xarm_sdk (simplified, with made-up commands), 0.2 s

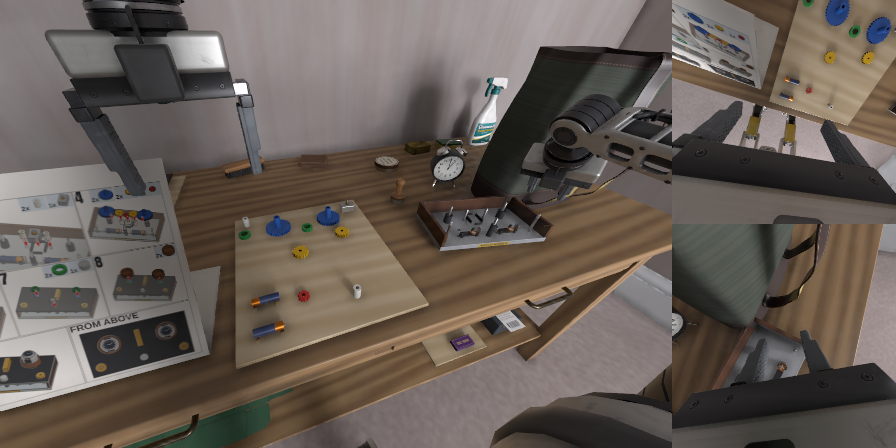R 355 -660 903, 18 -57 -80, -93 -37 5, 45. L 403 5 1058, 0 0 -100, 0 -100 0, 110. Base. Head -24 38. Camera 119 -35 1175, 72 -32 -62, -41 -91 0
right.set_servo_cartesian([355.3, -660.0, 903.3, 176.5, -36.3, -66.4])
right.set_gripper_position(347)
left.set_servo_cartesian([403.1, 5.1, 1058.1, 180.0, 0.0, 0.0])
left.set_gripper_position(850)
base.move(0.0, 0.0, 0.0)
head.move(-23.9, 38.1)

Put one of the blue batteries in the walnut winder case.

right.set_servo_cartesian([342.1, -689.3, 909.7, 179.4, -41.2, -74.8])
left.set_servo_cartesian([403.2, 5.1, 1058.1, 180.0, 0.0, 0.0])
base.move(-0.1, 0.1, 0.0)
